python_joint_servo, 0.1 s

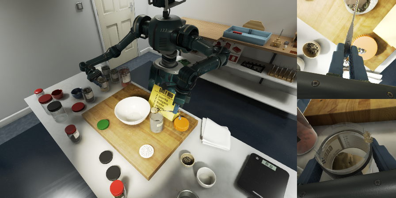R joints 44 28 -22 48 96 -104 81, 512 -222 73, -20 86 -46, 97 23 0, 73. L joints 100 65 -94 71 98 -88 -60, 522 467 231, 12 -11 -99, -91 -41 -6, 10. Torso joints 481. Base. Camera 1006 763 809, -53 -53 -67, -68 73 -4
right.servo_j([0.772, 0.492, -0.378, 0.844, 1.673, -1.822, 1.406])
right.gripper.move(0.073)
left.servo_j([1.744, 1.130, -1.641, 1.237, 1.710, -1.544, -1.041])
left.gripper.move(0.010)
torso.move(0.481)
base.move(0.000, 0.000, 0.000)

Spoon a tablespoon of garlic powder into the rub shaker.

right.servo_j([0.771, 0.492, -0.379, 0.840, 1.670, -1.821, 1.402])
right.gripper.move(0.064)
left.servo_j([1.723, 1.230, -1.650, 1.452, 1.539, -1.369, -1.021])
left.gripper.move(0.000)
